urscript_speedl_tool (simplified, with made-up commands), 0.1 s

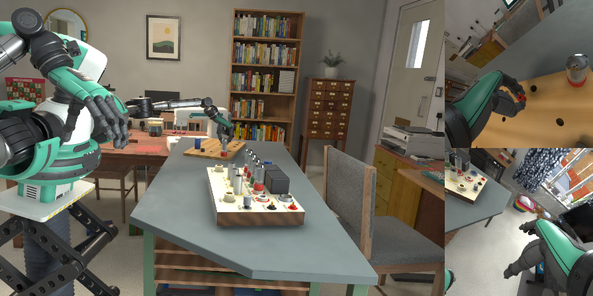R -240 147 620, 1 100 0, 99 -1 -15, 96, tips 15 -12 123, 21 106 124, 4 106 125, -13 107 122, -28 104 102. L 31 375 1653, 0 100 -1, -99 0 -11, 10, tips 15 -34 124, 24 -59 126, 6 -60 125, -10 -40 59, -21 -40 54. Base. Camera 433, 1 24 97, 100 -5 0

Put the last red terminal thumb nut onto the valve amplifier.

right: speedl(in_tool([0.000, 0.000, 0.000, 0.00, 0.00, 0.00]), a=5)
right: rq_move(0)
right: set_thumb([0.000, 0.000, 0.000])
right: set_index([0.000, 0.000, 0.000])
right: set_middle([0.000, 0.000, 0.000])
right: set_ring([0.000, 0.000, 0.000])
right: set_little([0.000, 0.000, 0.000])
left: speedl(in_tool([0.155, -0.027, -0.144, 0.02, 0.00, -0.08]), a=5)
left: rq_move(255)
left: set_thumb([0.000, 0.000, 0.000])
left: set_index([0.000, 0.000, 0.000])
left: set_middle([0.000, 0.000, 0.000])
left: set_ring([0.001, -0.001, -0.017])
left: set_little([-0.004, -0.008, -0.011])
set_base([0.000, 0.000, 0.00])
